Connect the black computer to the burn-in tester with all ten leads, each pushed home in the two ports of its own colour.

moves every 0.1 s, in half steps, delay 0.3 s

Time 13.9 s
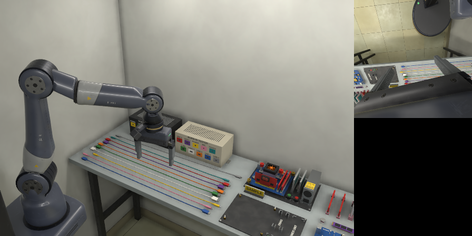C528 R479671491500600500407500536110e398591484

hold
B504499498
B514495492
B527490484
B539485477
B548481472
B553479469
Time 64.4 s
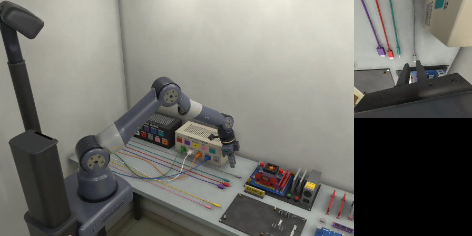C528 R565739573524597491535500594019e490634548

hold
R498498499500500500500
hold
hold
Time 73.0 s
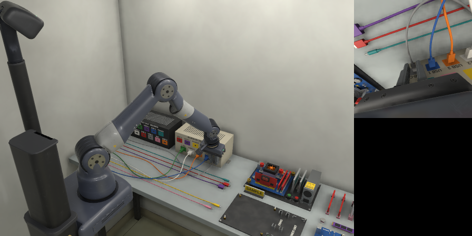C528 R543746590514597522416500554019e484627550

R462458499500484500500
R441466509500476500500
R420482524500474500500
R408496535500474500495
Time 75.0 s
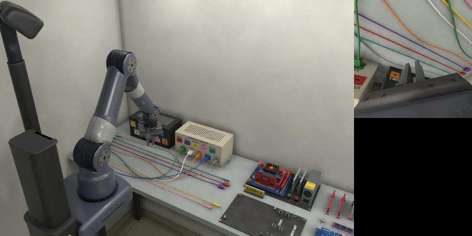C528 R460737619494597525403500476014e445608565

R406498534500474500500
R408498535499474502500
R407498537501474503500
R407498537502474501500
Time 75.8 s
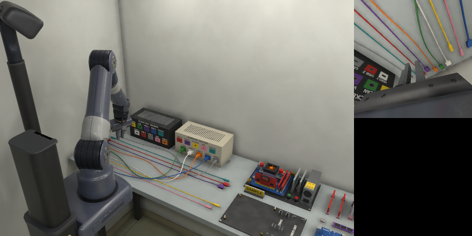C528 R418737635485597520420500440014e425610574

R429510528501474503500
R447514523502474501500
R466520516500474500500
R481516507500480500500
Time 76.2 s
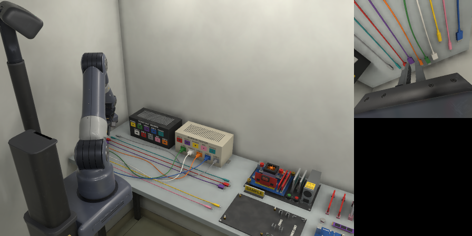C528 R397739643481597517434500425014e414616581

R493508503
R500500500
hold
hold
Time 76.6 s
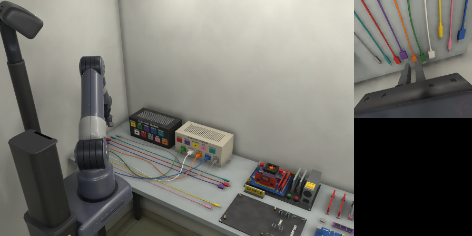C528 R392742646479597514446500416014e411620584

hold
hold
R504498498
hold
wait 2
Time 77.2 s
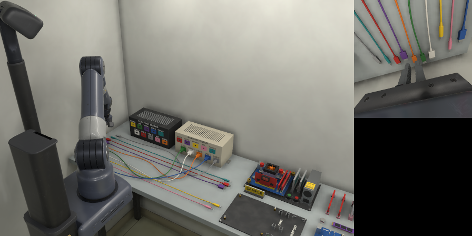C528 R392742646479597514445500416014e411620584

R485524505500500500505
R470546509500502500500
R477544506
R493528500
R501522498
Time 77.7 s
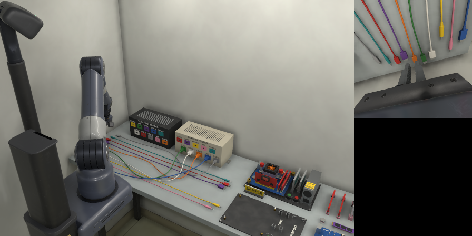C528 R391744647479597514445500416017e411621585

R502518497
R501514498
R501512498
R501508498
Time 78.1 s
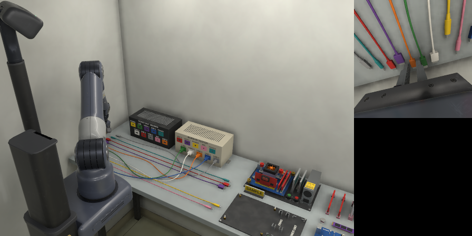C528 R388753648479597514445500417019e408628590

hold
hold
R501504498500500500481
hold
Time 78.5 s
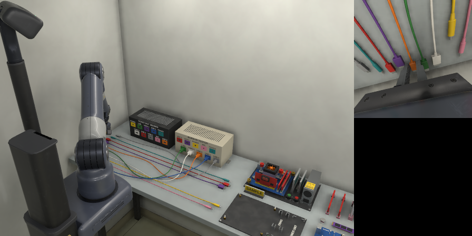C528 R388754648479597514445500417019e408628591

hold
hold
hold
hold
R501490498
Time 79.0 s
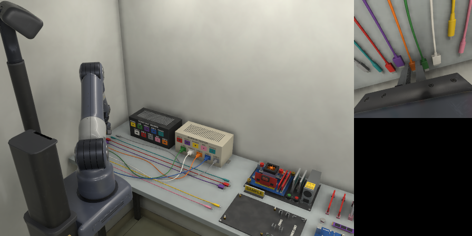C528 R388754648479597514445500417015e408629591

R504474498500502500500
R516456494502516501500
R531446489502530501500
R550454485500536500500
R567470482498536499500
R578486479500538500500
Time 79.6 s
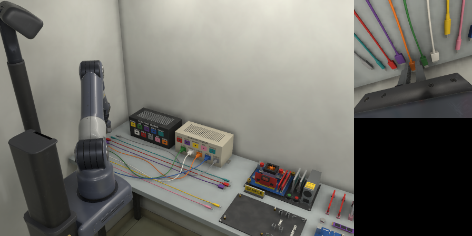C528 R391748647480597516438500422015e410622586

R579494478500538500500
R579498478500536500500
R581498479500536500500
R582500477500536500500
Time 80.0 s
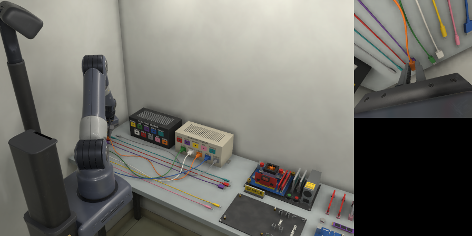C528 R403743644484597521420500439015e416617582

R579500478498536499500
R579498478499538497500
R581498479501538498500
R582498477500536500500
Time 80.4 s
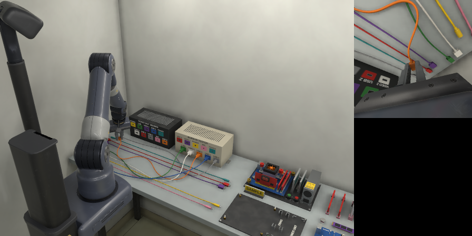C528 R421743640490597524407499464015e424615579

R581500479500536500500
R579500478500538500500
R579500478500538500500
R581498479498536499500
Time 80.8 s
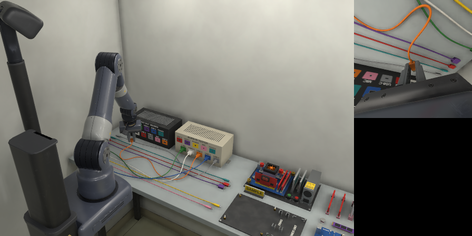C528 R441742635498597526400500495015e434613576

R581498479499536497500
R579500478501538498500
R578500479500538500500
R565506488500536500500
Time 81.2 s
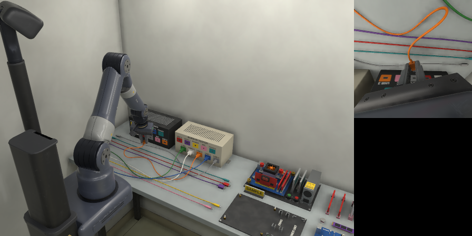C528 R458742631505597525403500523015e441614574

R550512497501534498500
R528514504501520498500
R513512506500508500500
R504506505
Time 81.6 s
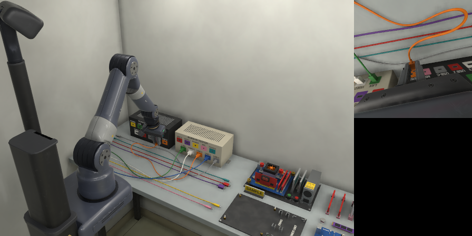C528 R472743628511597523411499546015e446615573

hold
hold
hold
hold
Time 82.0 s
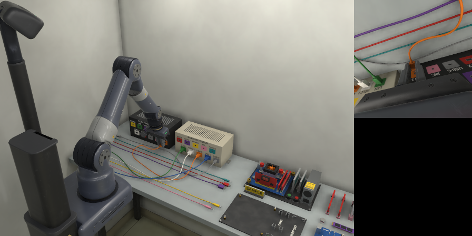C528 R476746630514597522416500555015e449618575

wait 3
R500498500
R502498504
R505498508498498499500
R505498508
R506498509
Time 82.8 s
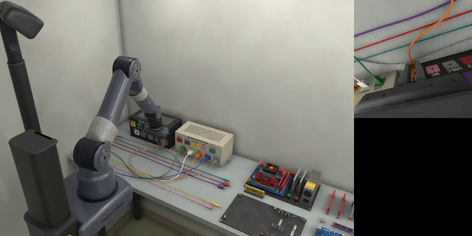C528 R476746630514597522416500555015e448618575

R508500510
R511498512
R512498515503500499500
R512500518
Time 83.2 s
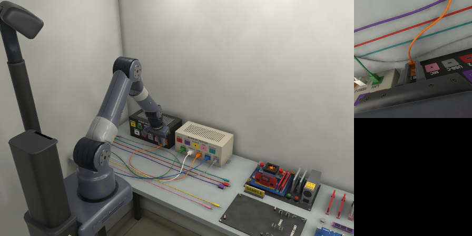C528 R477746632514597521416501554015e449619577

R512500518
R511498517
R509498515
R506500509
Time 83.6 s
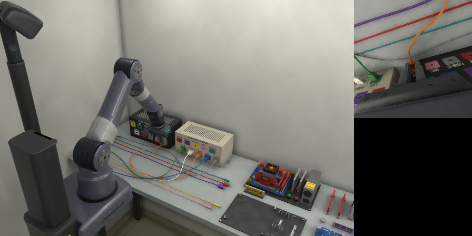C528 R478746633514597520416500554015e449620577

R501500503
R499500497
R496498495
hold
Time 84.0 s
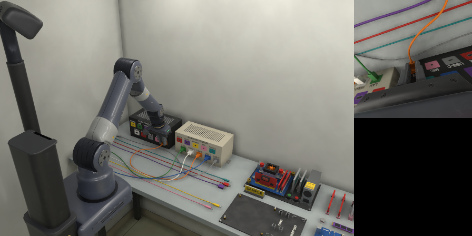C528 R478746633514597520416500554015e449620577

R496498495
hold
hold
R496498495499500502510
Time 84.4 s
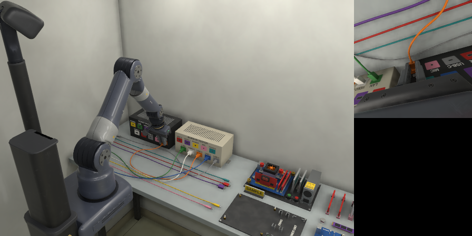C528 R478746633515596522416500554015e449619577

R496498495499500502508
hold
hold
R499492494
R497478491
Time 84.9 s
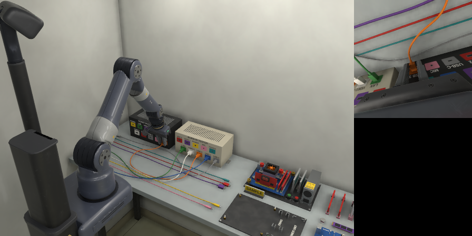C528 R478746633514597521416500554023e449619577

R484464487500492500500
R464458486500476500500
R439466484500466500500
R419482485500462500500
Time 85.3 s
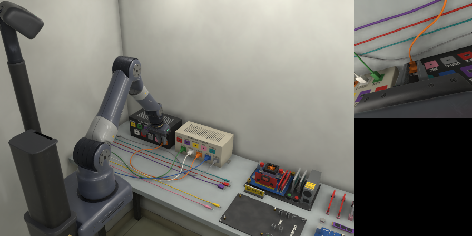C528 R476742631513597522415500552023e447616574

R408494487500462500493
R401498488500462500500
R402498489502464501500
R402498489501462503500
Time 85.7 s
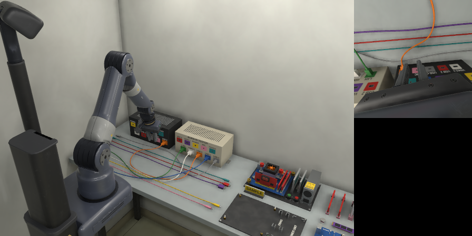C528 R463737629508597524405501530023e442611570

R402498489499462502500
R402500489500464500500
R404500490500464500500
R402498489502462501500
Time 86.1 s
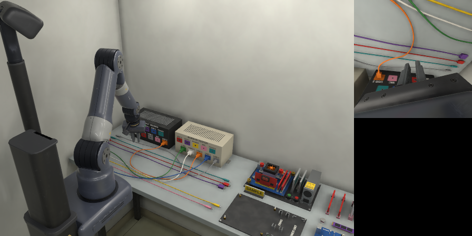C528 R438737626500597525400500499016e430607569

R402498489501462503500
R404498490499464502500
R404500490499464502500
R402500489500462500500
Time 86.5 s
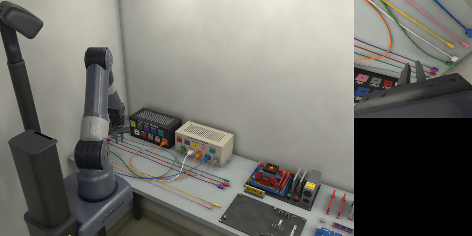C528 R417737623493597525404501471016e420606569

R405500488500462500500
R404500490499462502500
R410504491501464503500
R422510495501462503500
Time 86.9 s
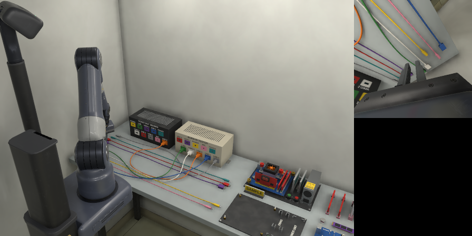C528 R398737621488597522415501448016e413606569

R442514500500462500500
R463520505500464500500
R481516504501472503500
R494508501
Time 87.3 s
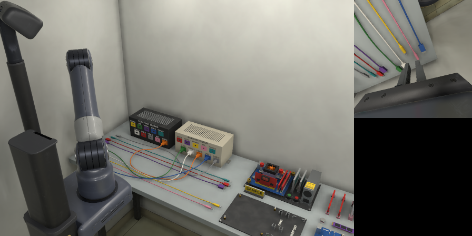C528 R380739620481597517433500426016e404608570

R500500500500498500500
R501498498
hold
hold
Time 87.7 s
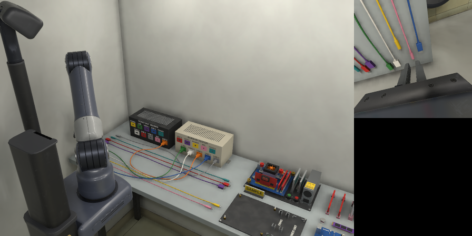C528 R376742621479597514446500416016e401611573

hold
hold
R504500498
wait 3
R501522498500498500500
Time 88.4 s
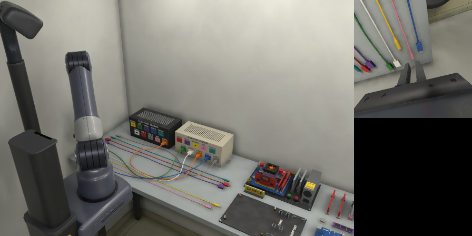C528 R376742621479597514445500416016e401611573

R501544498502496501500
R501544498
R501530498
R501522498
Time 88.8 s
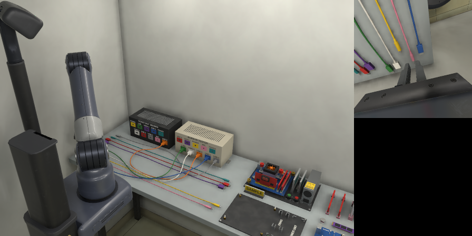C528 R376747621478597514447500415016e400614577

R501518498500500500500
R501514498
R501510498
R501506498
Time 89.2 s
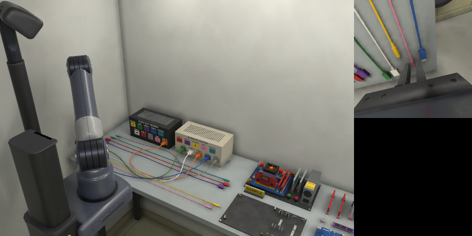C528 R376753621478597514447500415016e399618580

hold
hold
R501502498500500500484
hold
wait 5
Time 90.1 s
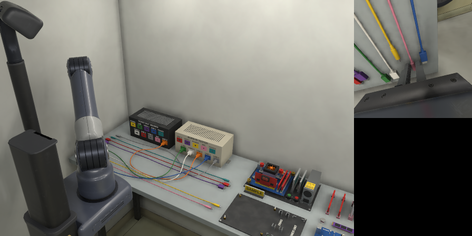C528 R376754621478597514447500415016e399619582

hold
hold
hold
R501488498
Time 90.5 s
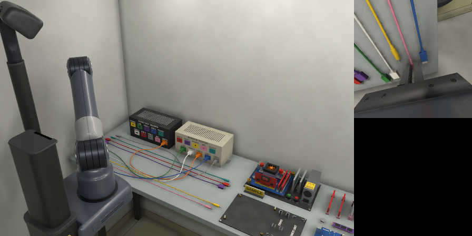C528 R376754621478597514447500415008e399619582

R504472498500502500500
R517456499500516500500
R532450502500530500500
R552458505500536500500
R572472507500538500500
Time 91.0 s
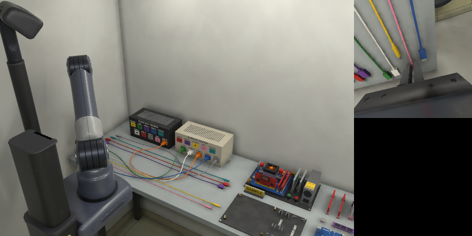C528 R377750621479597514445500417008e400617580

R582486510500538500500
R583496509500538500500
R583498509500538500500
R581500508501538498500
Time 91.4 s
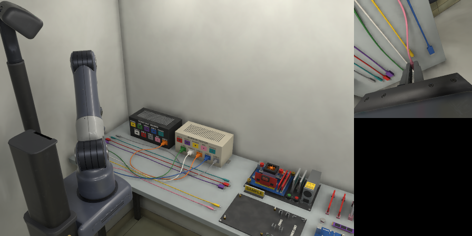C528 R389743622483597520424500435008e406611574

R583500509499538497500
R583500509498536499500
R583500509500538500500
R583498509500538500500
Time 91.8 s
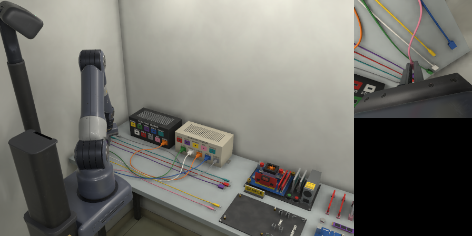C528 R407743625489597524409500459008e415610574

R583498509501536498500
R583498509501538498500
R581498508500538500500
R583498509500538500500
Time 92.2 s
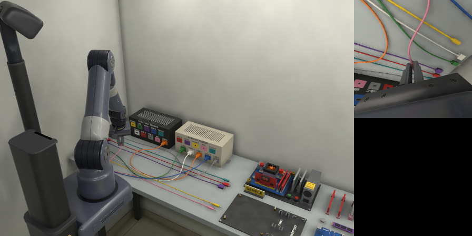C528 R425742628496597525401499487008e423610574

R583500509501536498500
R581500508501536498500
R581500508500538500500
R580500509500538500500
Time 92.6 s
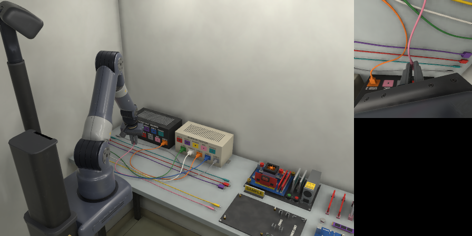C528 R445743630504597526402500519008e433612575

R566506512498538499500
R546512513499534497500
R527514513501522498500
R513510509
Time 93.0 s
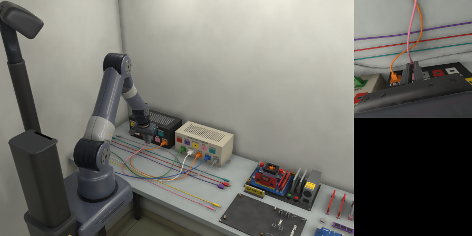C528 R462743633511597523411500546008e440615576

R505506503
hold
hold
R499498497
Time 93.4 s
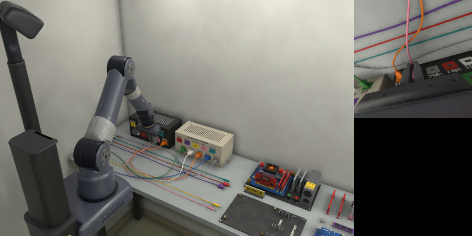C528 R466746635514597522416500554008e442618579

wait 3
R498498499
hold
R499498497
hold
hold
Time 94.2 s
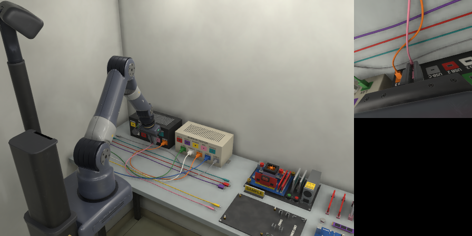C528 R466746635514597522416500554008e442618579

R501498498
R502496501
R505496503
R506498506
R507500507
R506500509
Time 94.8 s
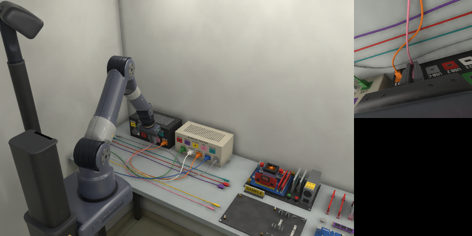C528 R466746636514597522416500554008e442618579

R508498510
R508498513
R512498515
R512498515
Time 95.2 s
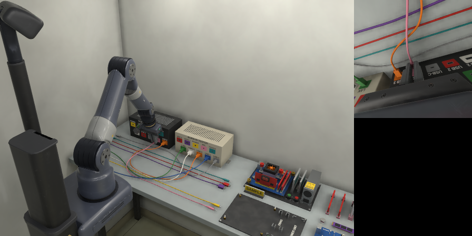C528 R467746638514597521416500554008e443620580

R514498519
R515498522
R513498520
R510498514
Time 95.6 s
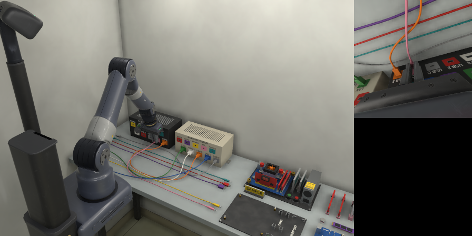C528 R468746639513597520416500554008e443621580

R506498509
R503498502
R499498497
R498498496
